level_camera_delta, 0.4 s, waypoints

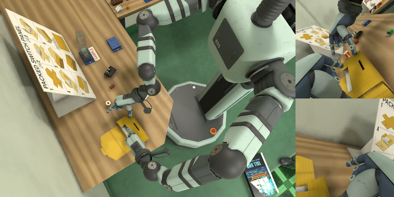R -78 886 272, -24 87 -43, -97 -20 14, 58, tips 14 -8 103, 13 89 104, 5 37 62, -9 34 55. L -6 897 171, -7 92 38, 65 33 -68, 61, tips 13 11 103, 13 -89 104, 5 -37 63, -8 -34 56. Base. Camera 947, 5 93 36, 100 -5 0

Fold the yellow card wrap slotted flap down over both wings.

R501513502503500503497t489503499m500500500r500500500 L492502511500500500489t500500500i500501500m500500500r500500500 B500500500
